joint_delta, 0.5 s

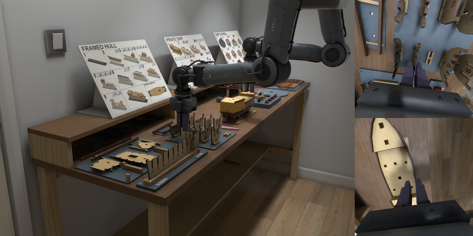R joints -22 -3 6 120 -2 -98 -94, 302 -271 942, 0 1 -100, -100 1 0, 16. L joints 0 -1 -16 86 25 -86 79, 418 166 856, 0 1 -100, -100 2 0, 11. Torso joints 774. Base. Camera -215 1296 1277, 48 -83 -28, -86 -50 -1

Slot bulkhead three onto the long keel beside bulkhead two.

L497517485541513464506489 B500500500
